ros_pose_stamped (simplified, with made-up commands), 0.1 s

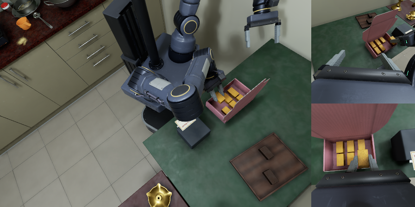R 374 -43 97, 51 -19 -84, -34 -94 1, 31. L 436 225 223, 46 -62 -64, -80 -59 0, 110. Base. Camera 464 -471 931, -37 26 -89, 82 54 -18
right_pose: {position: {x: 0.3739, y: -0.0427, z: 0.0975}, orientation: {x: 0.945, y: -0.164, z: 0.280, w: 0.051}}
right_gripper: {position: 0.0314}
left_pose: {position: {x: 0.4359, y: 0.2250, z: 0.2234}, orientation: {x: 0.808, y: -0.409, z: 0.378, w: 0.190}}
left_gripper: {position: 0.1100}
base: {forward: 0.0000, left: 0.0000, turn_left: 0.000}

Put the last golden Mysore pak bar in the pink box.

right_pose: {position: {x: 0.3744, y: -0.0382, z: 0.0969}, orientation: {x: 0.945, y: -0.161, z: 0.280, w: 0.049}}
right_gripper: {position: 0.0289}
left_pose: {position: {x: 0.4361, y: 0.2250, z: 0.2236}, orientation: {x: 0.808, y: -0.409, z: 0.378, w: 0.190}}
